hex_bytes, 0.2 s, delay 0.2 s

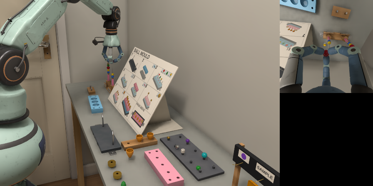R -143 343 1351, 0 100 0, 4 1 100, 12, tips 0 -15 132, 12 6 132, -12 7 131. Base. Camera 514, 0 35 93, 100 -1 0

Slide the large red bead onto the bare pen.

7FF8067FE800800800FFF800800800800800800800800800800800800
